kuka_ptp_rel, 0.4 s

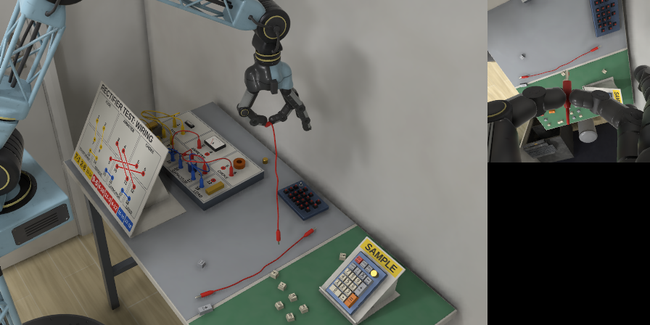R joints 30 23 7 96 -8 61 9, 660 -289 404, -1 -7 -100, 88 -47 2, 3, tips 0 -16 159, 30 92 177, 0 11 161, -30 92 177. Torso joints 581. Base. Camera -204 -1207 1358, 49 58 -65, 76 -64 1

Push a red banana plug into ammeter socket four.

PTP_REL {A1 -3.96, A2 -2.03, A3 1.73, A4 4.88, A5 -0.82, A6 -2.43, A7 4.07}
GRIP(0.0)
SET_thumb({thumb_x 0.0, thumb_y 0.0, thumb_z -0.2})
SET_index({index_x 0.0, index_y 1.2, index_z -0.8})
SET_ring({ring_x 0.0, ring_y 1.4, ring_z -0.6})
